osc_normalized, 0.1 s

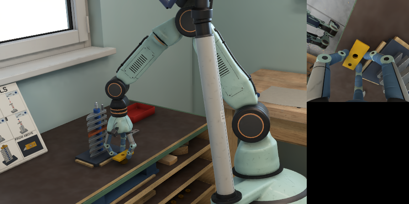R 335 265 49, -2 2 -100, 97 23 -2, 35, tips 0 -32 147, 18 13 145, -17 13 145. Base. Camera -809 1021 707, 74 -59 -32, -63 -77 -4

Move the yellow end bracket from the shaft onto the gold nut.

[-0.002, 0.000, -0.029, 0.000, 0.000, 0.000, 0.72, 0.000, 0.000, 0.000, 0.000, 0.000, 0.000, 0.000, 0.000, 0.000, 0.000, 0.000, 0.000]
